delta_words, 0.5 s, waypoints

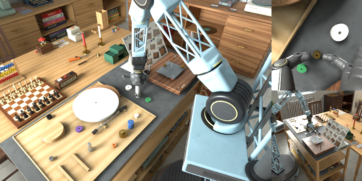R 8 874 942, 0 100 0, 7 0 100, 33, tips 0 -29 158, 30 125 157, 0 27 160, -30 124 157. Base. Camera 1709, -1 67 74, 100 1 0

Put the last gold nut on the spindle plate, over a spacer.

R away 1 close 11t500505500i500500500m500495500r500500500 B500500500
